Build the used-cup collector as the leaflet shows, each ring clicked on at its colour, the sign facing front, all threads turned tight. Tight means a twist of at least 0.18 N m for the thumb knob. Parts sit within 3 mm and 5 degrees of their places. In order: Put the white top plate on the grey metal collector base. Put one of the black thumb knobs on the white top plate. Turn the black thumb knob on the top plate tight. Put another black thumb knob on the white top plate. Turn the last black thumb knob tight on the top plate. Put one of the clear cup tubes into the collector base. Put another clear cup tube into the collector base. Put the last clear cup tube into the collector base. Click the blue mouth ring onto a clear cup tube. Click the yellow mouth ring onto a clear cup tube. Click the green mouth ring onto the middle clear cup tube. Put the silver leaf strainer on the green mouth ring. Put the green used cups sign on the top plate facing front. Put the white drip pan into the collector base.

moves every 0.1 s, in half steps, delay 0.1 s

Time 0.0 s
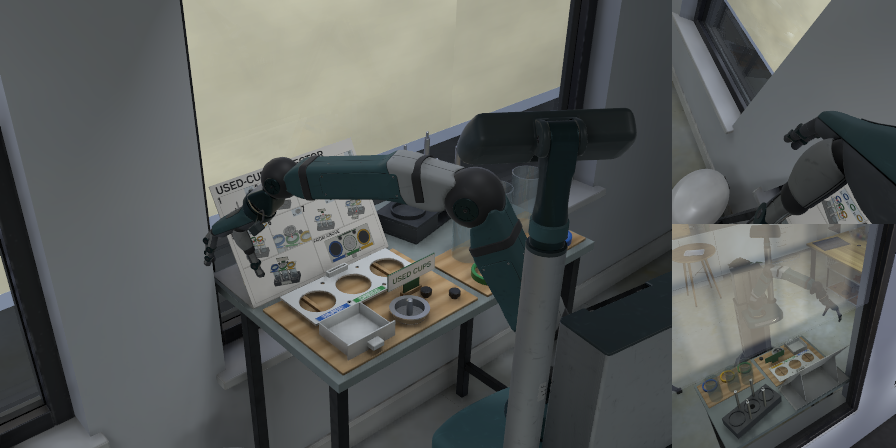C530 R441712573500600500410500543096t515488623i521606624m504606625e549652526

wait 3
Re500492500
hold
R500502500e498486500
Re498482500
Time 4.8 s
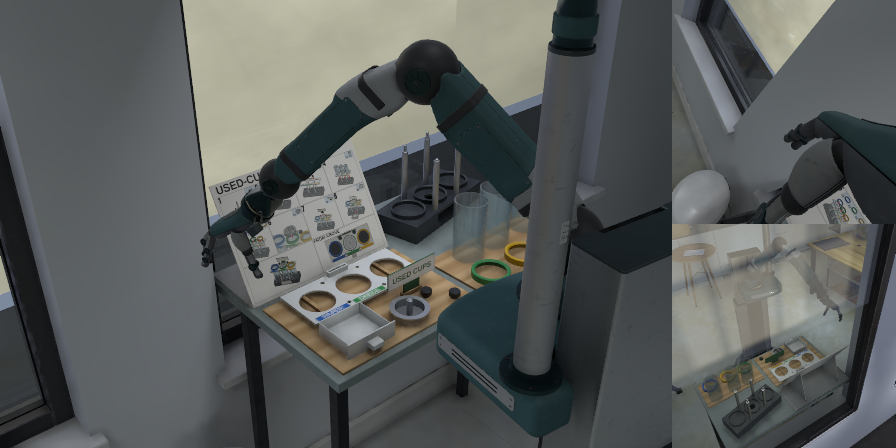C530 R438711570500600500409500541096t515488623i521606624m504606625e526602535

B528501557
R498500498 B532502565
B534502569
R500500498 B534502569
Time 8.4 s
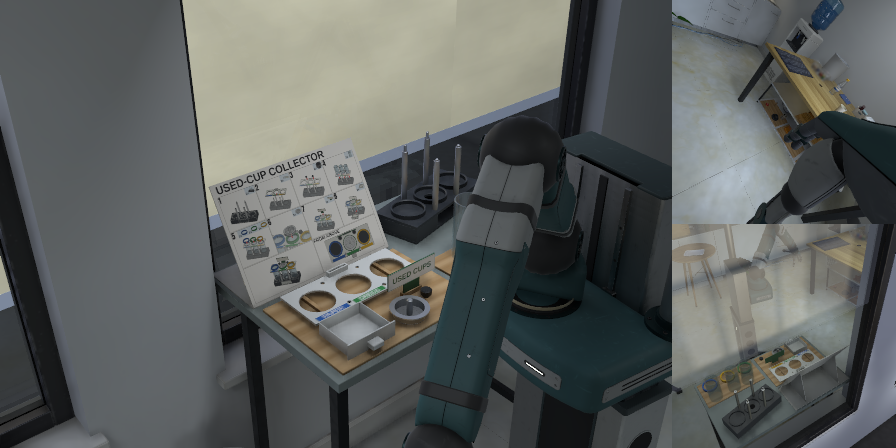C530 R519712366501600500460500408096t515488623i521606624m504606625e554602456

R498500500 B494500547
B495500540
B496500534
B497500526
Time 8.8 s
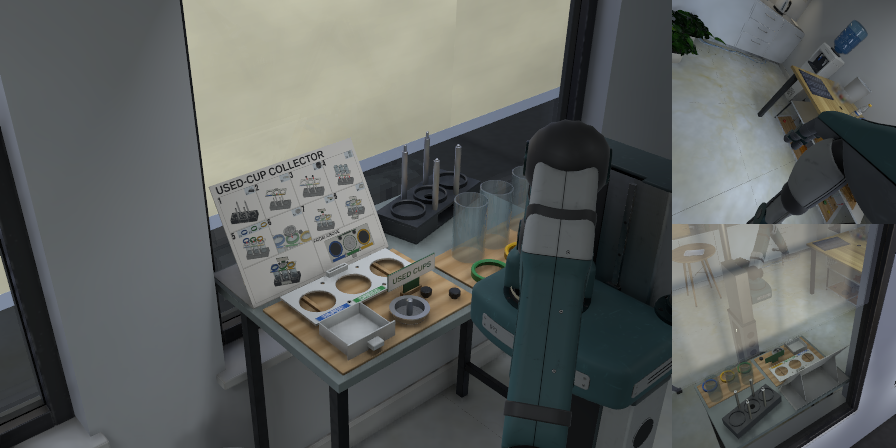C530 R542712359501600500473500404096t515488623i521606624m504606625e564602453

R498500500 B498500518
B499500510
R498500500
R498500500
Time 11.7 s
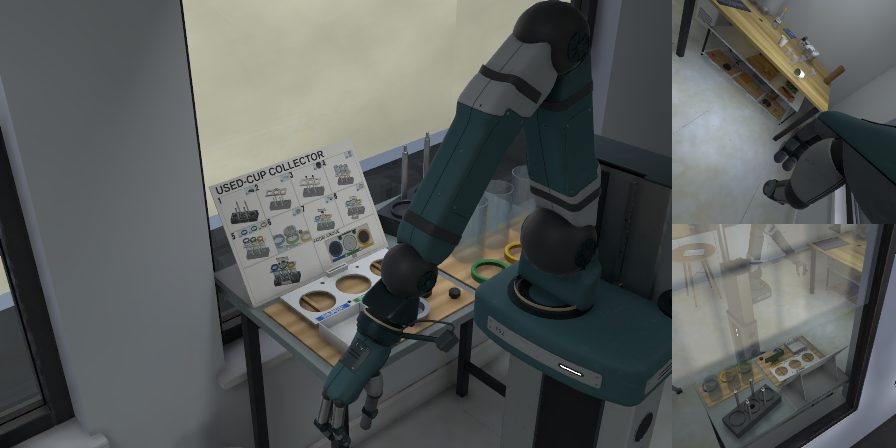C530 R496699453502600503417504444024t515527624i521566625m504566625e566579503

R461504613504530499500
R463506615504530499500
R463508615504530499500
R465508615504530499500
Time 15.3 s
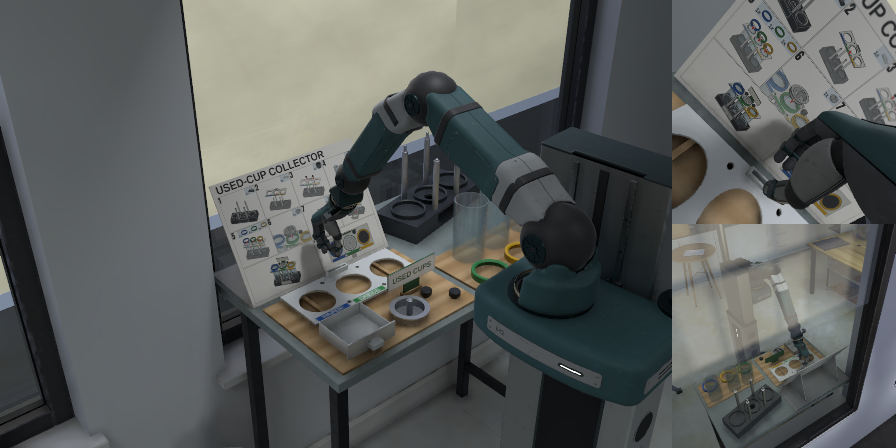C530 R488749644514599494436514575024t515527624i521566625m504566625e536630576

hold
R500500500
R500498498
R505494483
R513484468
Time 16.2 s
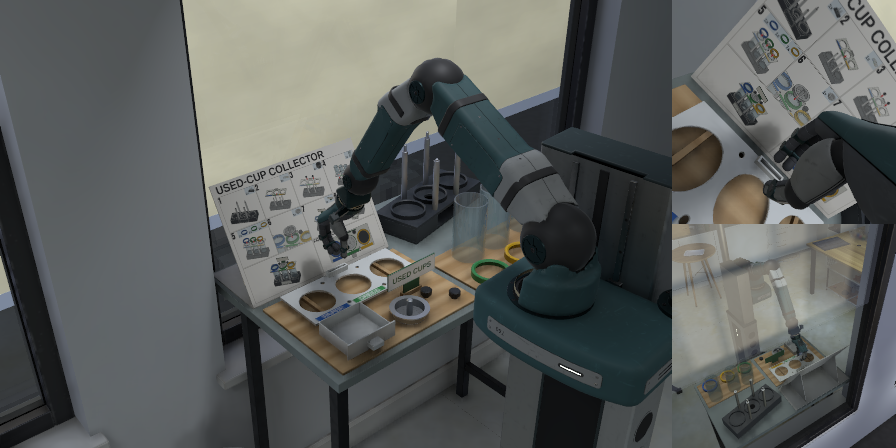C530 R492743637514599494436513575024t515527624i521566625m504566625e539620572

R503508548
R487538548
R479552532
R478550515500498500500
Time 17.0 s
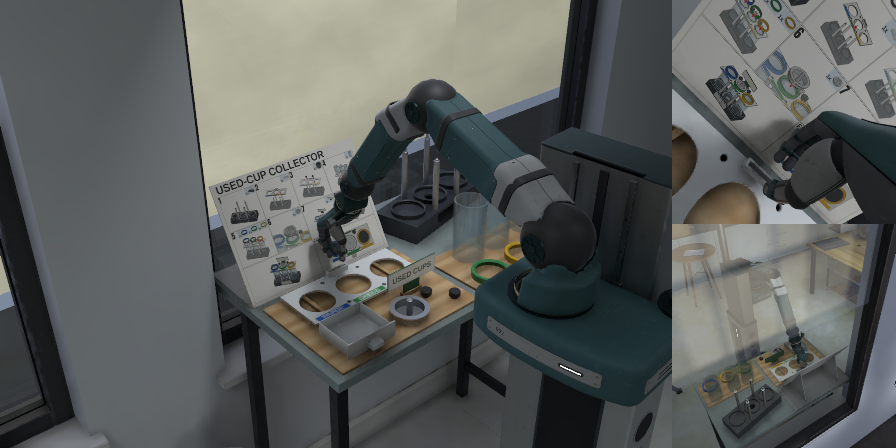C530 R490753647514599493438514577024t515527624i521566625m504566625e537634579

hold
hold
R500512500
R500526498
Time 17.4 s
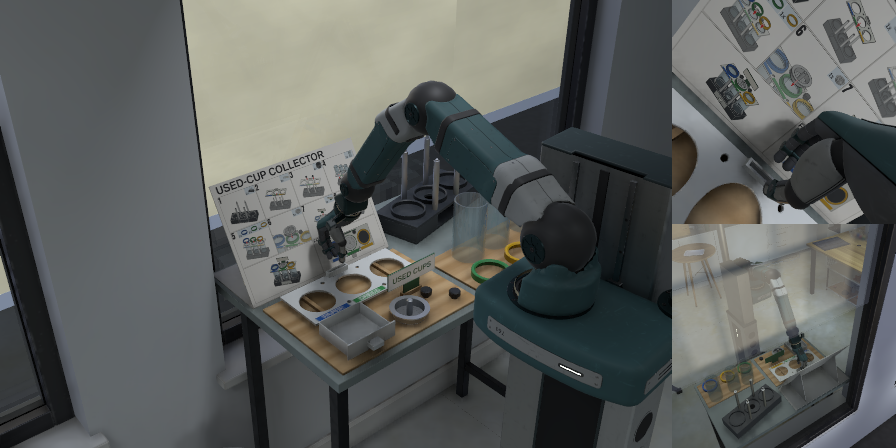C530 R490754647514599494438514577024t515527624i521566625m504566625e537634579

R500530498
R502528500
R502528500
R500522500
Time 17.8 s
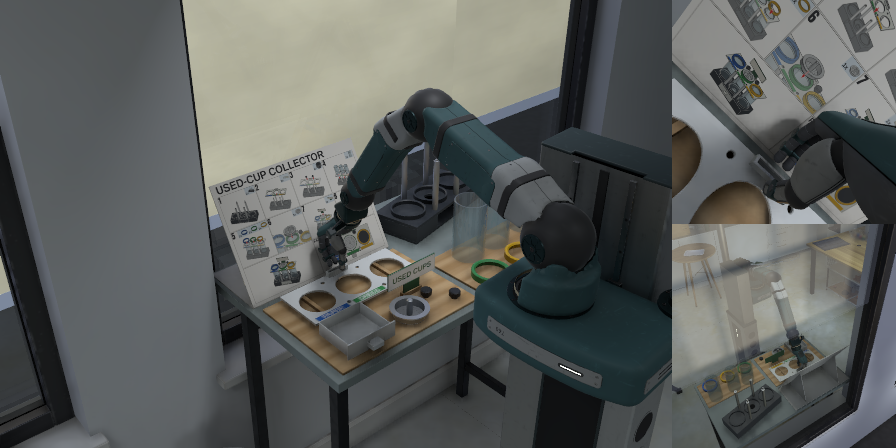C530 R491760647514599494438514577024t515527624i521566625m504566625e536638580

R500514498
hold
hold
hold
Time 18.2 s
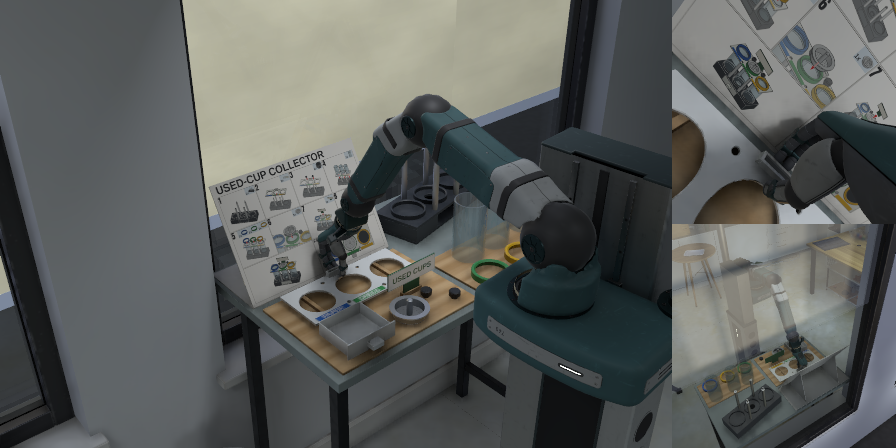C530 R491763647514599494438514577024t515527624i521566625m504566625e536641581

Rt500506500i500496500m500495500
hold
Rt500506500i500495500m500495500
Rt500505500i500495500m500494500
Rt500505500i500495500m500495500
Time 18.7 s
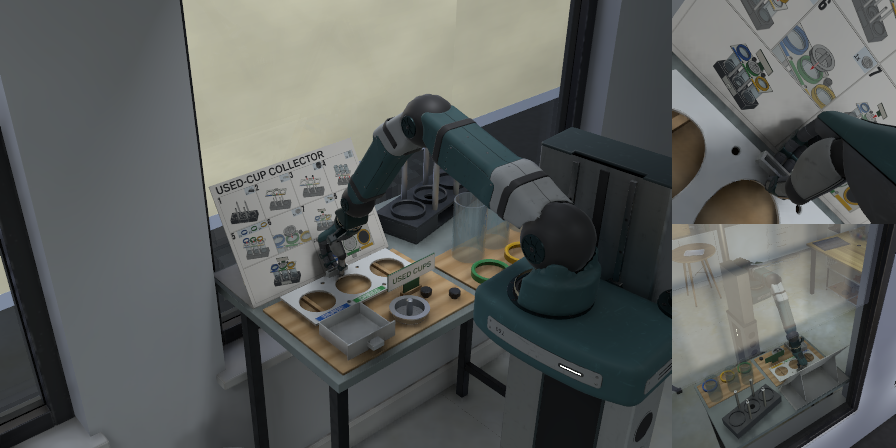C530 R491763647514599494438514577014t515533625i521562625m504561626e536641581

Rt500500499i500497500m500499500
R500498500t501508497i500496498m500497498
R500488500
R498472500t501510498i500496499m500496499
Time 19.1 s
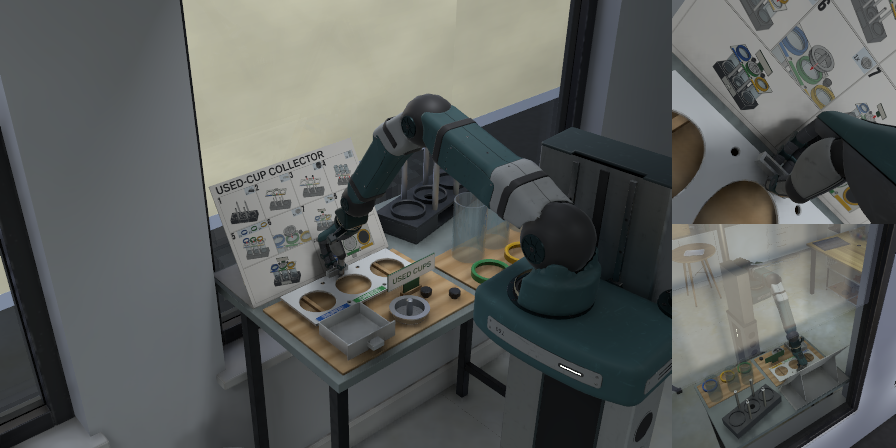C530 R491763647514599494438514577010t515534624i521559625m504559626e536640581

R491458497500498500500t501510498i500495499m500496499
R485446494t501511497
R475426494500496500500t500513496i499494498m500496498
R465408495500494500500t500514495
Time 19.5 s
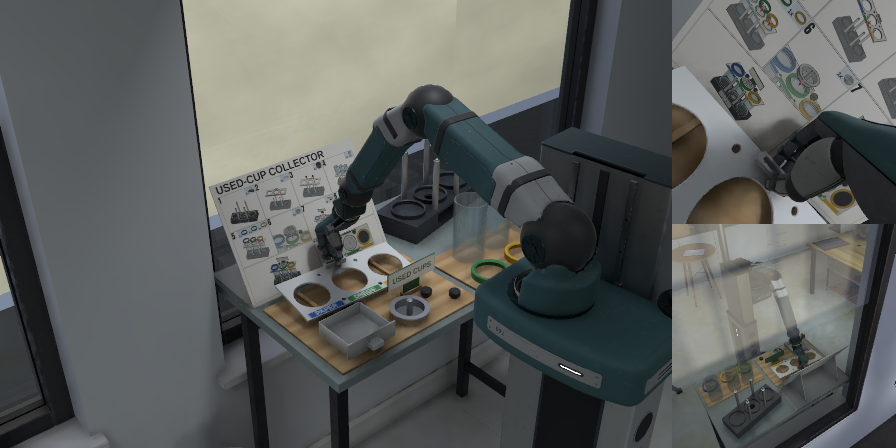C530 R488753646514599494437513576010t516534625i521559625m504558625e536632577

R457400496498494498500
R455400499498494498500t500516495i500492497m501495498
R451400499500494500500
R449402500500494500500t500517494i500491497
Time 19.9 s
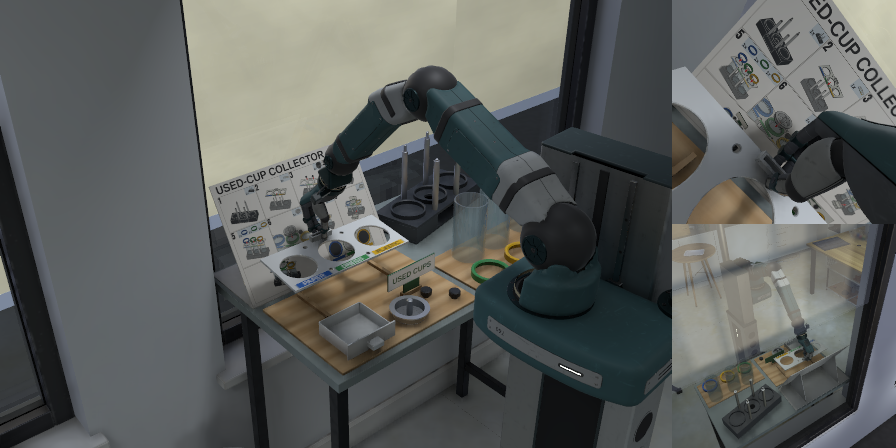C530 R479731646514599495433514573009t516534625i521559625m504558625e535622571

R450406502500494498500t501519494i499491497m500494498
R453414499498494498500
R464434499500496500500t501520492i499490496m500493497
R476456500500496500500t501521492i499488496m500492497
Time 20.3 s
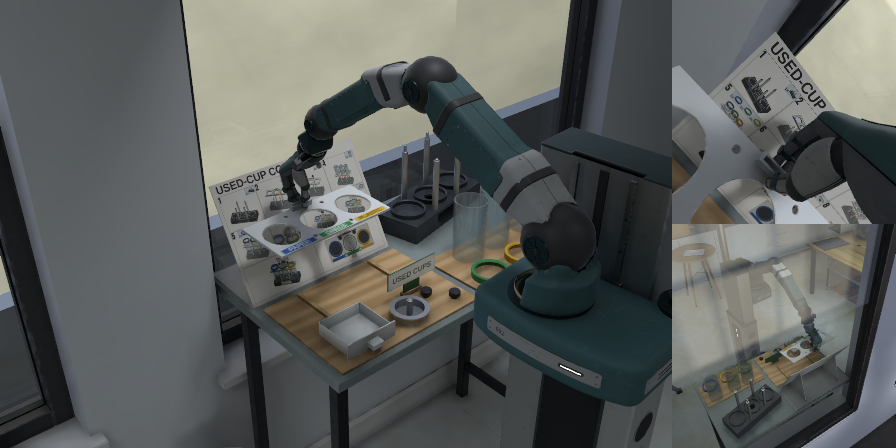C530 R469712646515599495430514570009t515535625i521559625m504558626e534619568

R488478498
Rt502523491i500487495m501492496
hold
Rt502524490i499486494m501491496
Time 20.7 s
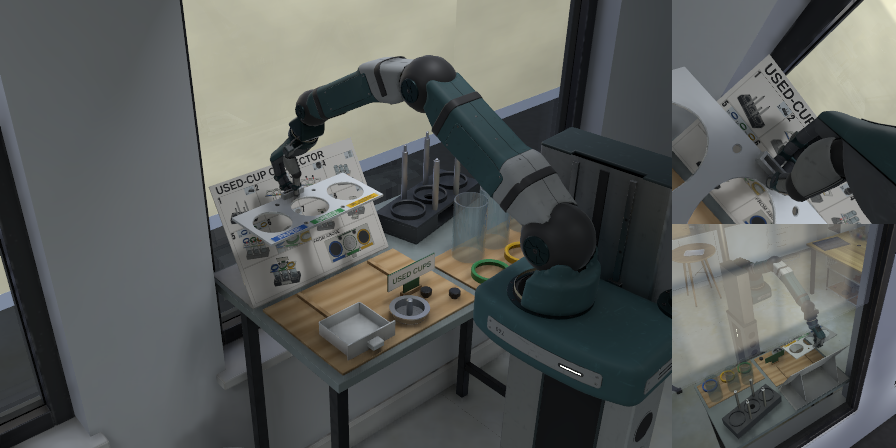C530 R466708646515599496429514569008t515535625i521558625m504558626e534618568

R502498502t502525489
Rt502526489i499485494 B496500501
Rt502527488m500490495 B489500501
Rt502528488i499484493 B480500500
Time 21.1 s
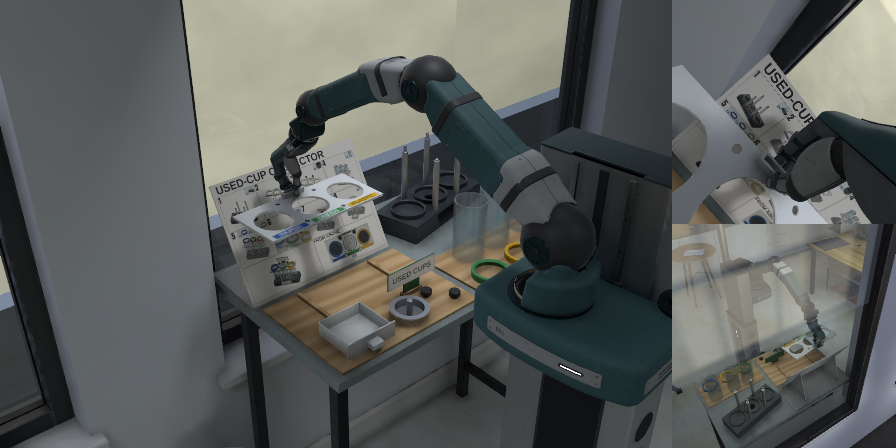C530 R467708646515599496429514569008t515536624i521558625m504558626e534618568

B473500500
Rt503529487i499482493m500489495 B466500501
Rt503530486i500482492 B459500501
Rt503531485i499481492m501488495 B452500500
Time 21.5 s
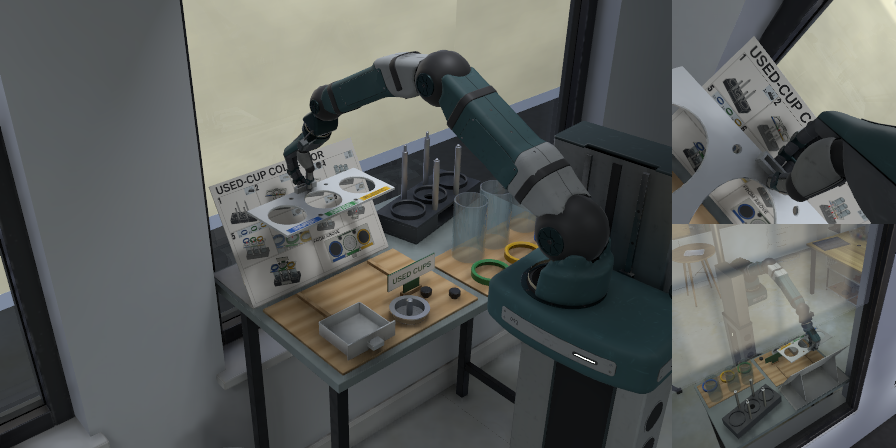C530 R475708654515599496429514569008t515536624i520558625m504558625e542619576

Rt503532484m501488494 B446500500
Rt503533484i499480491 B441500500
Ri502479491m501487494 B437500501
Rt504534483i503478490 B434500501
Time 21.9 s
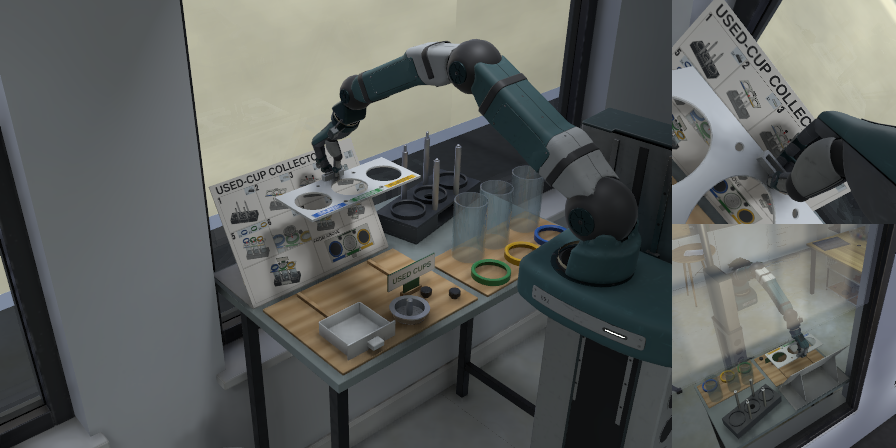C530 R494708672515599496429514569007t515536624i516559625m503558625e564619596

Rt503535482i502477489 B431500501
B430500500
Rt504537480i496480490m501484491 B429500500
B430500500
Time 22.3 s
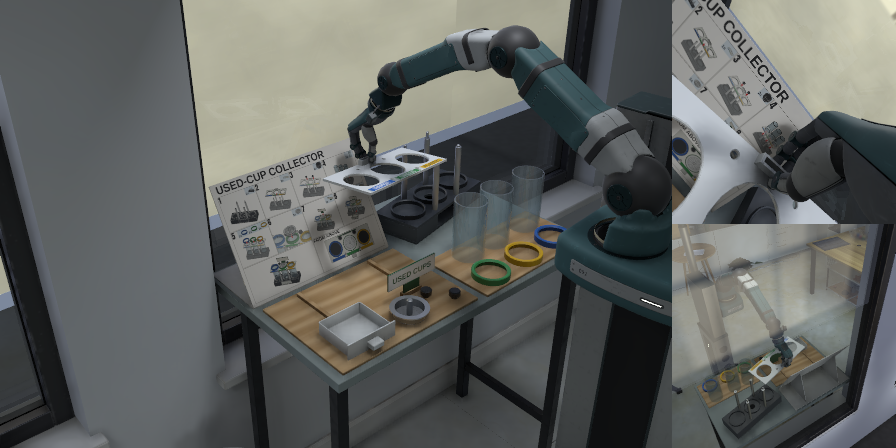C530 R517708692515599496429514569007t514536624i520557625m504559626e587619617

Rt505537481i501478490m501485493 B431500501
Ri503477489 B433500501
B437500501
B441500500
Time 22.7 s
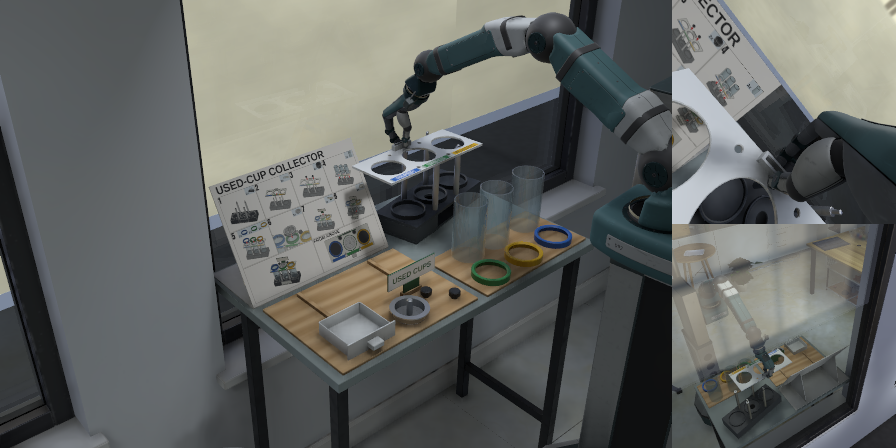C530 R538708713515599496428514569007t514536624i521558625m505559626e608619637

Ri498478490m500485492 B446500500
B451500500
B457500500
B464500500
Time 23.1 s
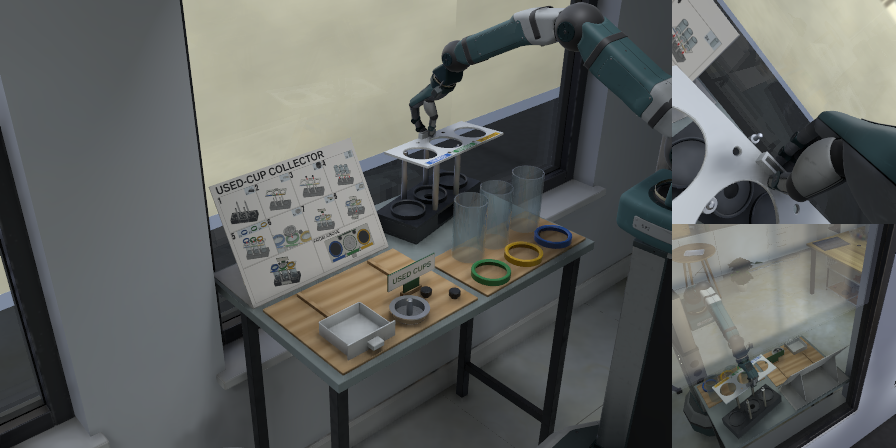C530 R555708728515599496428514568007t514536624i518558625m504558626e624619652

Ri502476489 B472500501
B479500501
B487500500
hold
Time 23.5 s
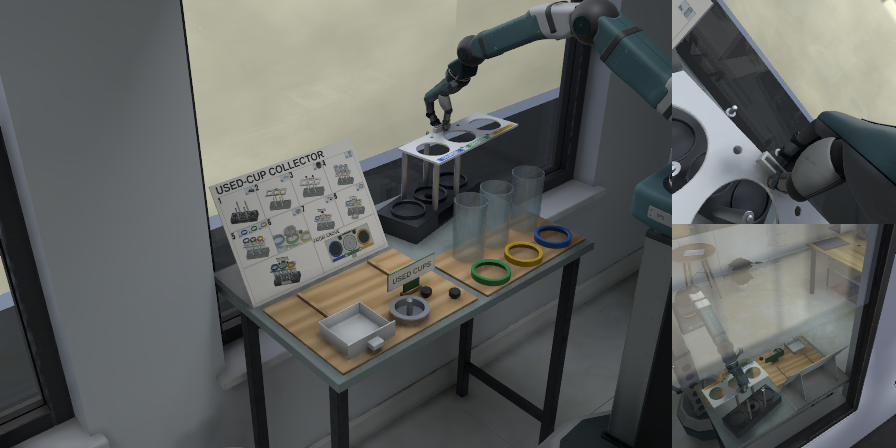C530 R563708735515599496428514568007t514536624i520558625m504558626e630619657

hold
hold
hold
hold
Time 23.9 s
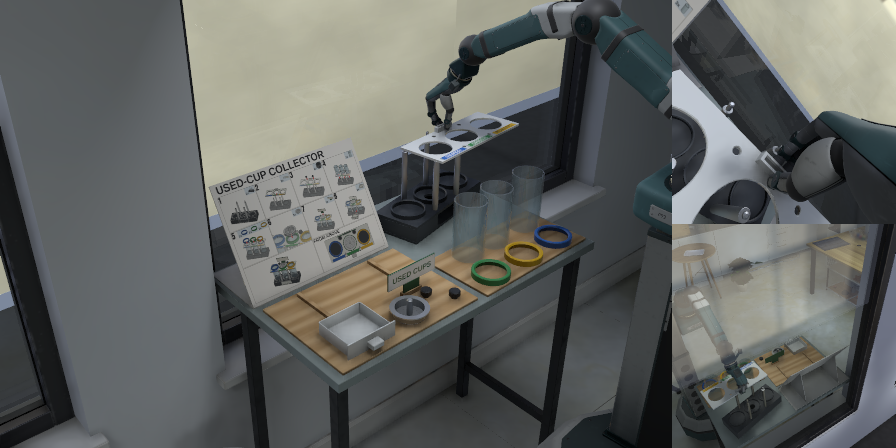C530 R563708736515599496428514568007t514536624i520558625m504558626e631619658

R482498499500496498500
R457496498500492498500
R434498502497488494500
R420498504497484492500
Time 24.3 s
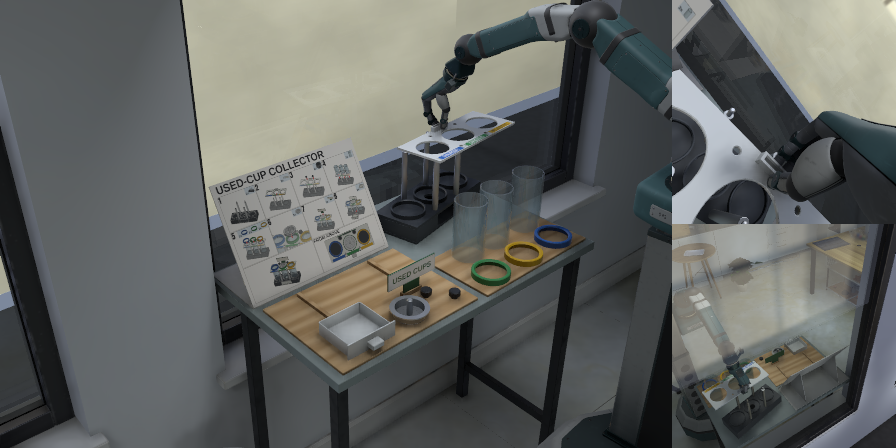C530 R558708736516599496426515565007t514536624i520558625m504558626e627626659

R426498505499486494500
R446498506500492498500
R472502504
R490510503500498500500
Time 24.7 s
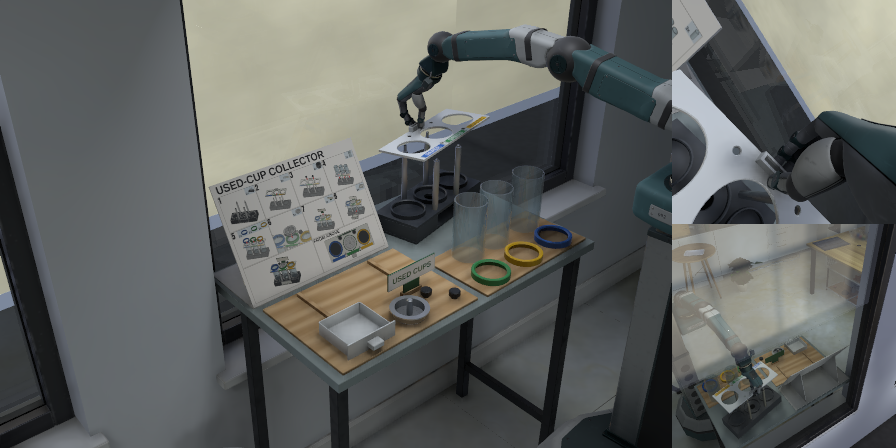C530 R544708737520598496421519559006t514537624i521558625m504558625e620643662

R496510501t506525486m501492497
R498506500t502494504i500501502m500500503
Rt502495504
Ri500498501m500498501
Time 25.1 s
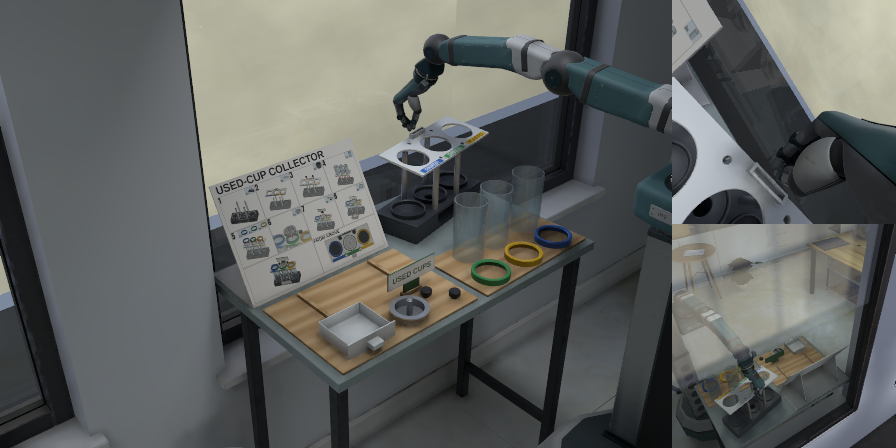C530 R543710738521598496421519558000t514547622i521553624m504552624e619648662

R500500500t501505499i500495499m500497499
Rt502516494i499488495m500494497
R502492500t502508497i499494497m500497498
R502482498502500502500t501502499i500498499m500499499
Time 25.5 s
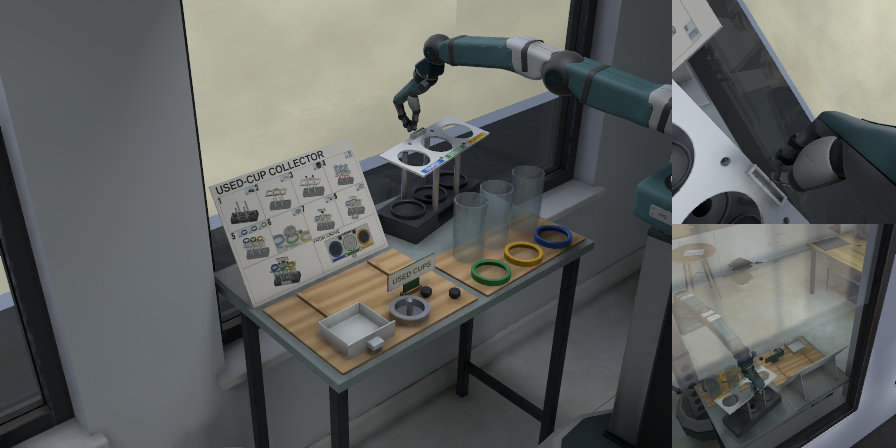C530 R543710738520598496421519558000t514545624i521553625m504551625e619648662

R504484497503502506500t501501499
R507492495505502507500t501501499m500499500
R509498495507502509500
R509500495507504509500
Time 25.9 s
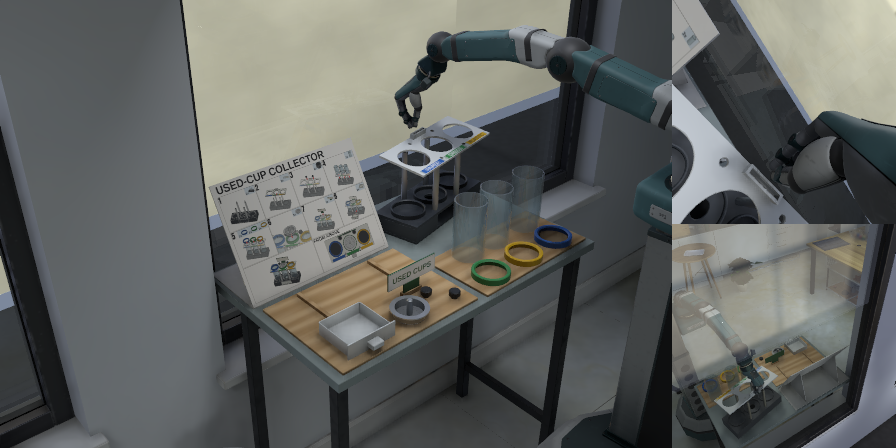C530 R544707737517599500421514560000t514544623i522553625m504551625e622635660

R509502495505504509500
R509502495505502507500
R509502495507502507500
R507500495507502509500
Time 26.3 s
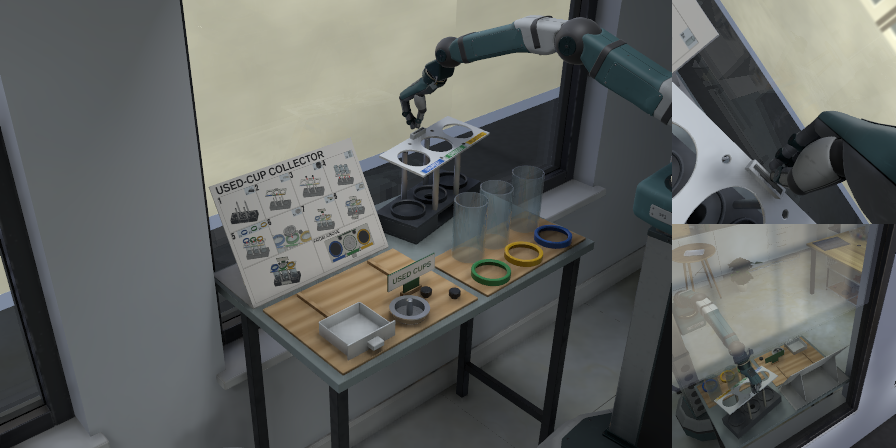C530 R546707736510599504422506562000t514544623i522553625m504551625e624627658

R506500497
hold
R500500500
hold
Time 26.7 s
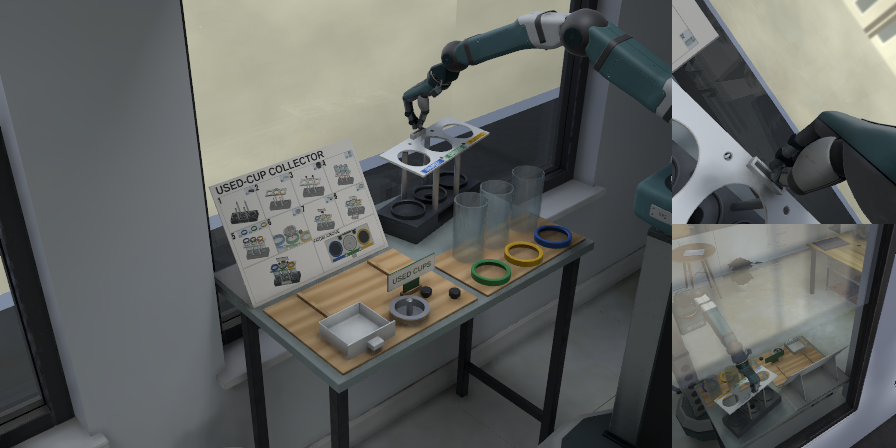C530 R547708736507600507422501563000t514544623i522553625m504551625e625624657

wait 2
Rt501502500i500499500
Rt501496500i500503500m500504500
Rt500488501i500510501m500510501
Rt500484501i501514501m500515501
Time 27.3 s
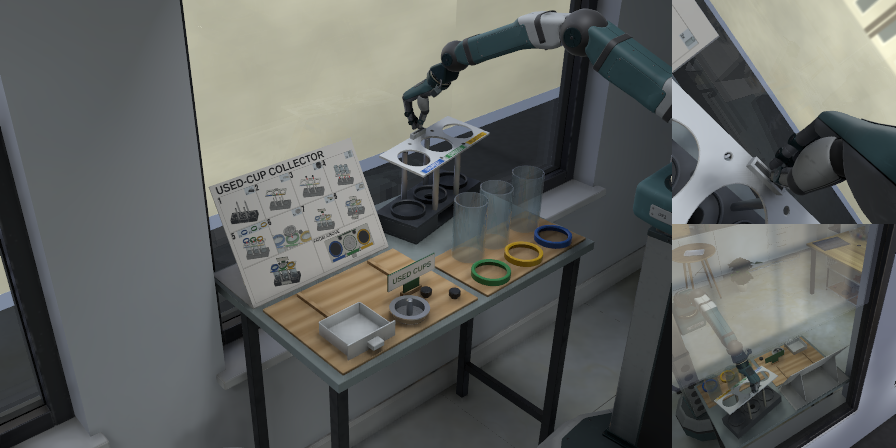C530 R547707736507600507422502563001t515540624i522556626m504555625e625624657

Rt500488501i499510500m500512500
hold
Ri499501499
hold
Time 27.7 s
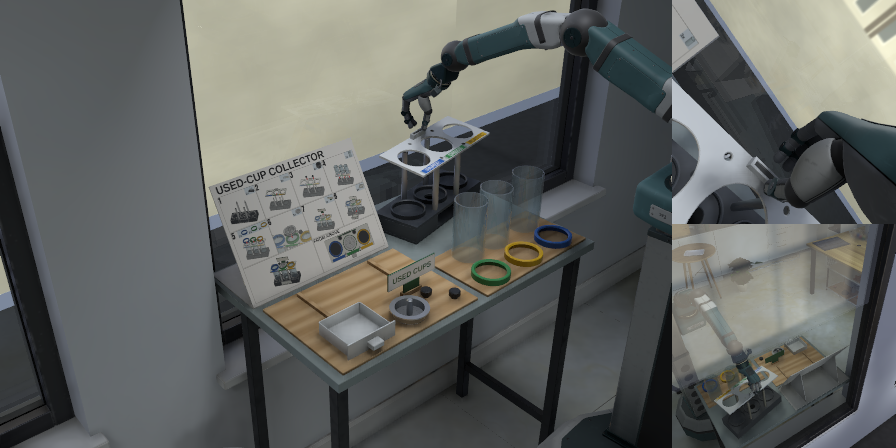C530 R547707736507600507422502563024t515528625i521566625m504567625e625624657

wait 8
R500502500
R502508500
R502514500
R500518500
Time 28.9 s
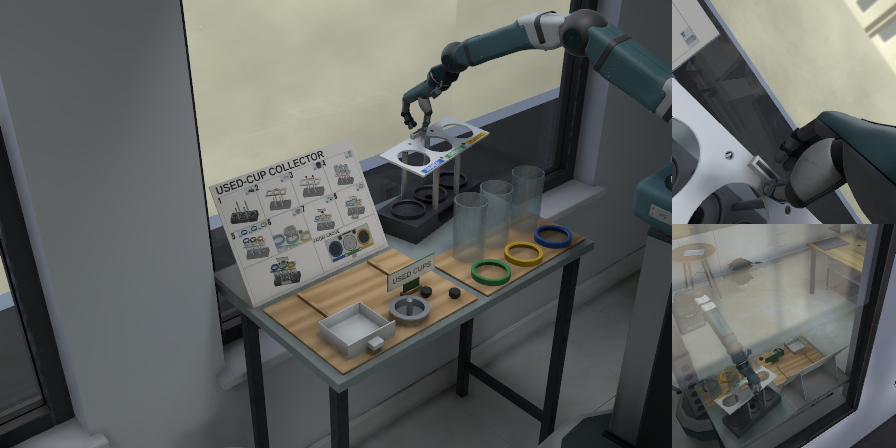C530 R547709736507600507422501563024t515528625i521566625m504567625e625625657

R500516500
R500514500
R502512500
R500508500
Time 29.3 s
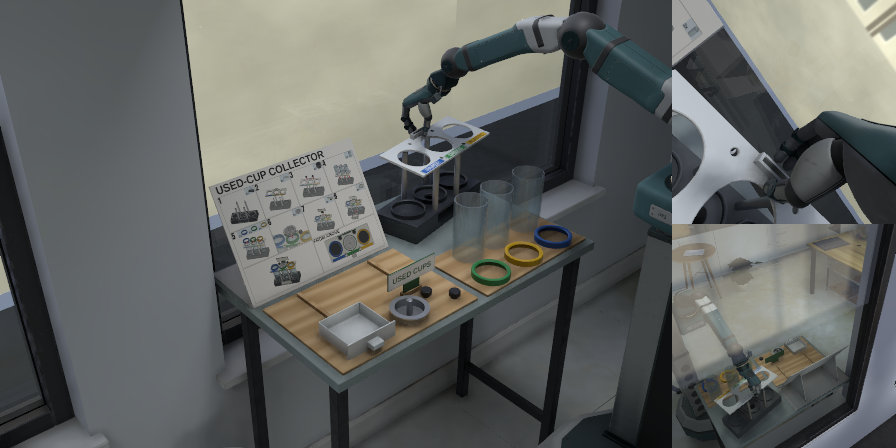C530 R547712736507600507422502563024t515528625i521566625m504567625e625626658

hold
R500500500
hold
Rt500507500i500496500m500495500
hold
Rt500506500i500496500m500495500
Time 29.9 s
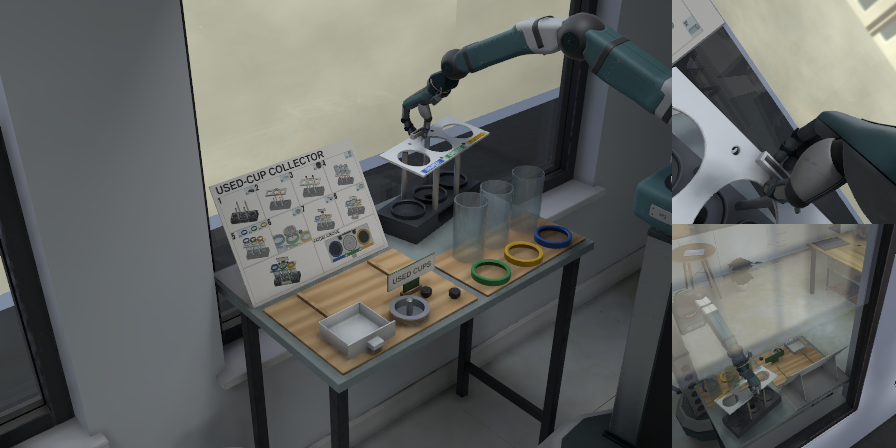C530 R547713736507600507422502563019t515531625i521564625m504564625e624627658

Rt500504500i500495500m500495500
Rt500501499m500495500
Ri500495500m500494500
Rt501510497i500496498m501498498
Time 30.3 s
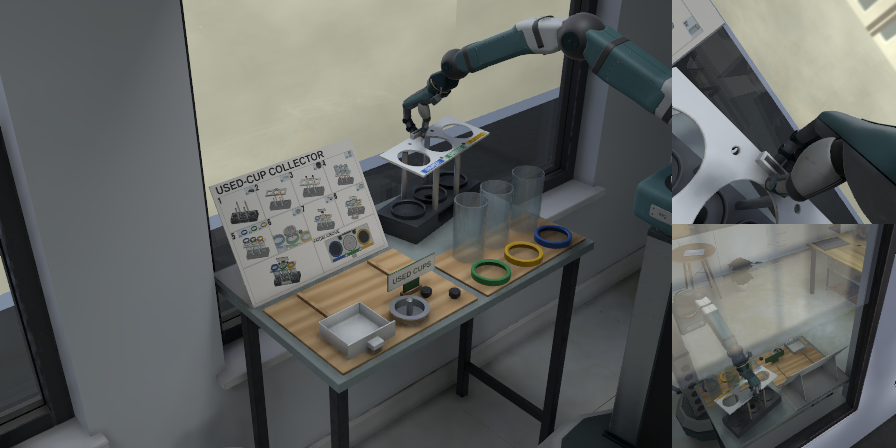C530 R547713736507600507422502563012t515533625i521560626m504559626e625627658

Ri500498499m501499499
Rt501512497
R500498500498502498500t501510498i500497499m500498499
R498494500495500497500i500496499m500497499
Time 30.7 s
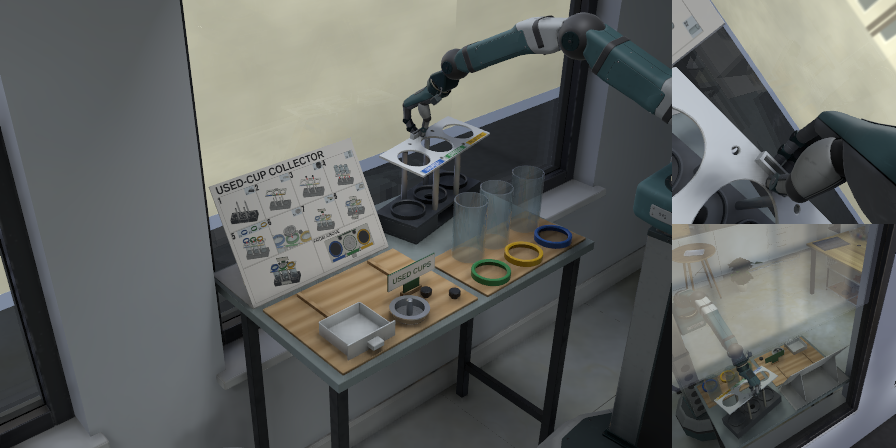C530 R547713736507600507422502563010t515535624i521559625m504559626e625627658

R498492502495500495500t501510497i500495498m500496498
R500490502495500495500t501511496i499494498
R500490502495500495500t501513496m500495498
R496492503495500495500
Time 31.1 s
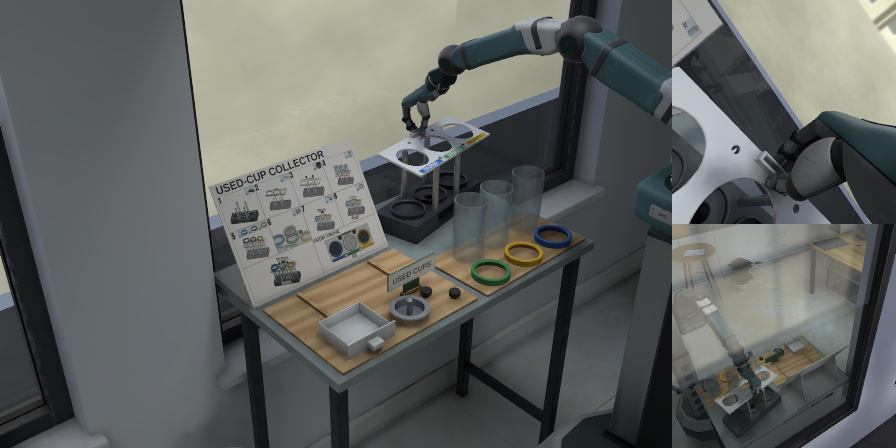C530 R547711736511599503422507563010t516535625i521559625m504559625e624629659

R492494503493500495500t501515495i500493498
R490494503493500493500t501516494i500492497
R489496506493498493500
R489496506495498495500t501517494i500490497m500494498
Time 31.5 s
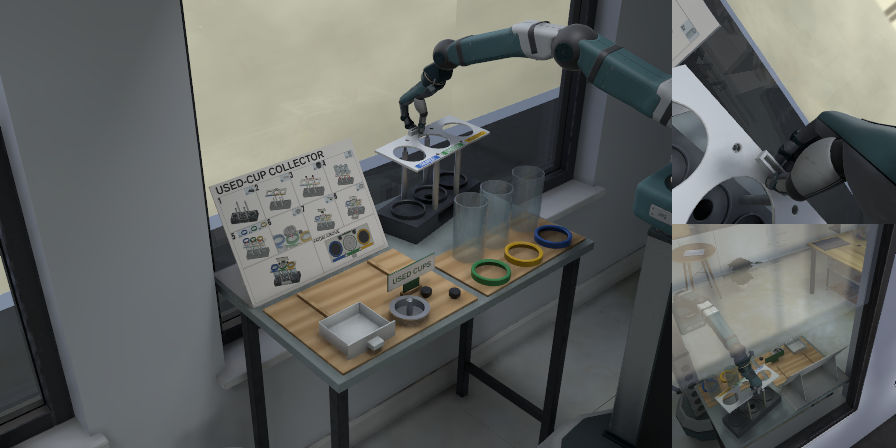C530 R545710737515599498423513562009t516535625i521559625m504559625e621637661

R489498506495500495500t501518493m500494497
R492498503495500497500t501519493i499489496
Rt501520493m501493497
Rt501521492i499488495
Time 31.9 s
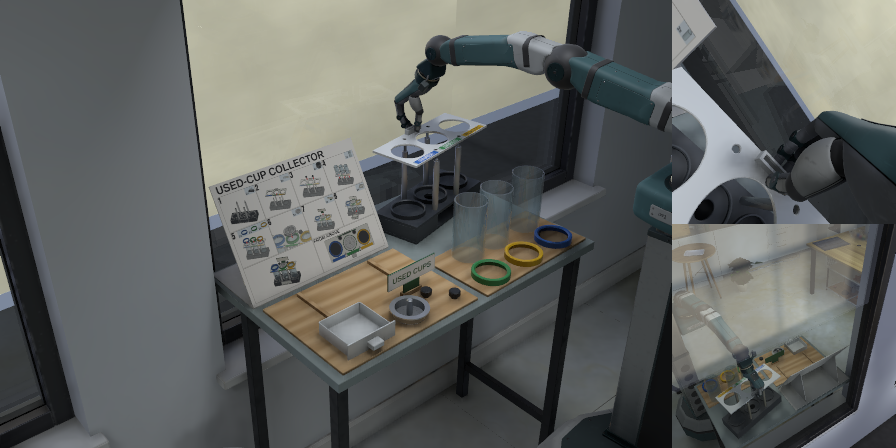C530 R543710738518598495423518561008t516535625i521559625m504559625e620646662

Rt501522491
R500498500t501523491i500488495m500492497
Rt502524490i499487495
hold
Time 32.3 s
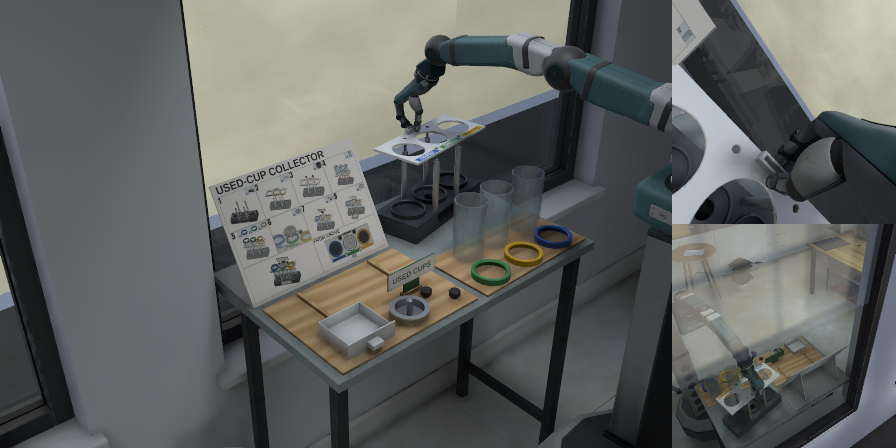C530 R543710738518598495423518561008t515536625i521558625m504559625e620646662

Rt502526489i499486494m501491496
hold
R502498500t502527488i499484493
Rt503529487m500490495
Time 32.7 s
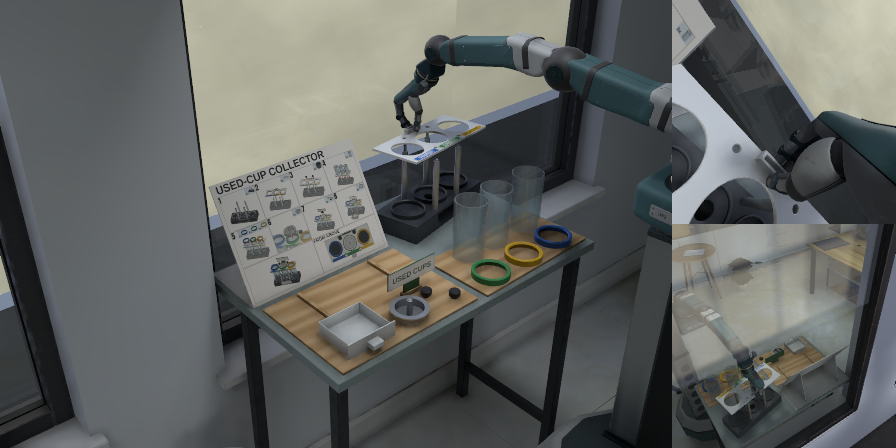C530 R543710738518598495423518561008t515536624i521558625m505559625e620646662

hold
R502498498t503530486i500483493m500489495
hold
Rt503532485i500482492m501489495
